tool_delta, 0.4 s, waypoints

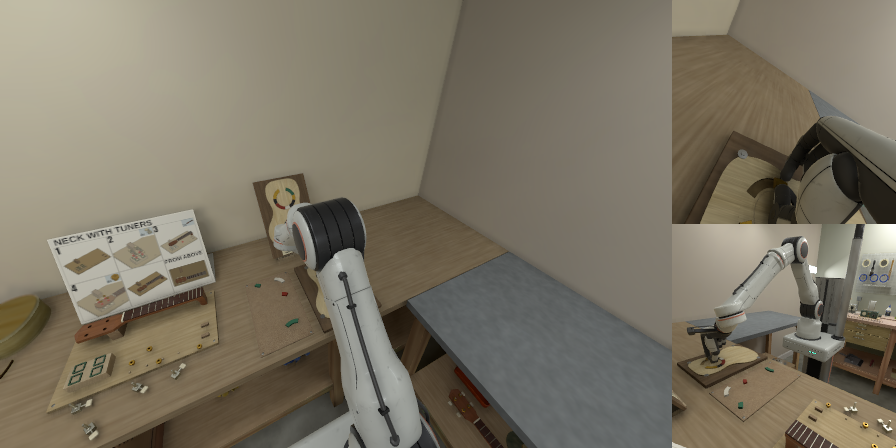R 8 704 661, 16 99 6, 96 -17 23, 0, tips 25 51 155, 26 79 157, 9 64 89, -14 61 79, -31 60 72. Base. Camera 726, 0 58 82, 100 0 0

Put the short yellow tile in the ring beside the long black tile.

R500497501518498501500t501510496i502491496m500500500r500500500l501500500 B500500500
